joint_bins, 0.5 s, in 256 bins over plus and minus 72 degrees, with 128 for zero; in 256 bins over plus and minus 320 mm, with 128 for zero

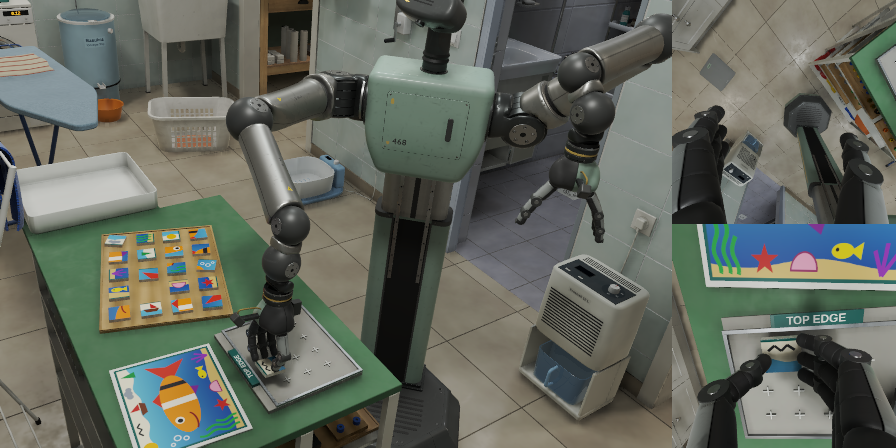R joints 98 25 -123 74 -62 9 -85, 650 -230 60, 10 -5 -99, -70 -71 -4, 29, tips 0 -24 145, 23 23 146, 0 23 146, -23 23 146. L joints -19 140 36 113 -74 45 -126, 454 305 381, 0 0 -100, 0 -100 0, 126, tips 0 76 145, 23 -74 147, 0 -74 147, -23 -74 147. Torso joints 814. Base. Camera 1637 46 1003, -85 -14 -51, -20 98 7

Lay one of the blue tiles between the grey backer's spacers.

124 115 124 108 121 138 123 28 128 128 128 128 128 128 128 128 128 128 128 128 128 128 128 128 128 128 128 255 128 128 128 128 128 128 128 128 128 128 128 128 128 128 128 128
